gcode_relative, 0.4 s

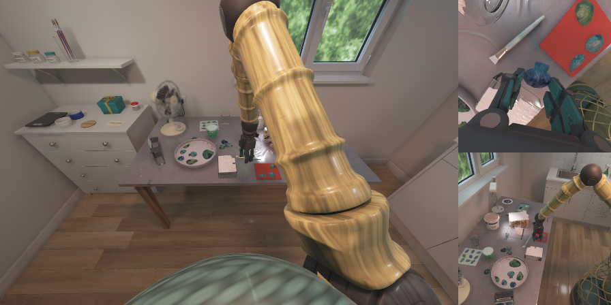R 694 -398 856, 1 0 -100, -100 -3 -1, 48. Base. Head -24 42. Camera 127 -34 1489, 68 -30 -67, -41 -91 0

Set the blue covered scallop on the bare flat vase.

G91 G1 X-7.8 Y59.8 Z1.0 A-0.4 B-0.1 C38.4 S40.2
